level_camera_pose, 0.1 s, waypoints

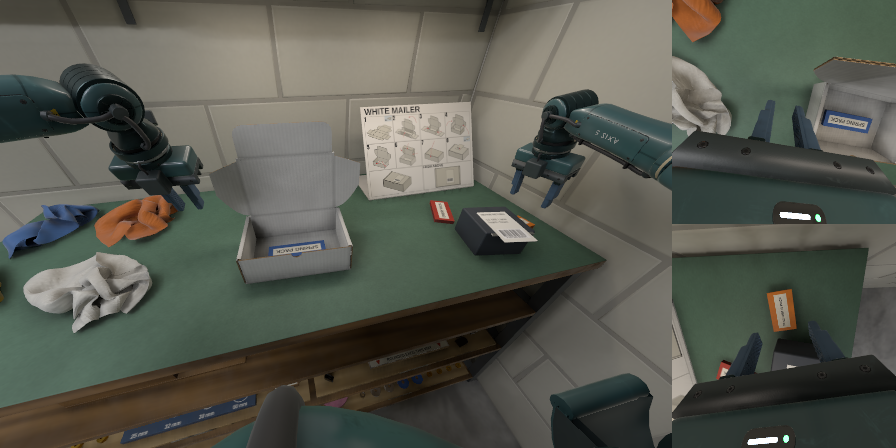R 499 291 501, 22 97 10, 43 -1 -90, 66. L -297 241 385, -5 94 34, 98 -1 17, 26. Base. Camera 1245, 0 61 80, 100 0 0
R625573375522597510543499410066 L426560346495594534598499517026 B500500500

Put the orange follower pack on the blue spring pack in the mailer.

R628573376523597510543499410066
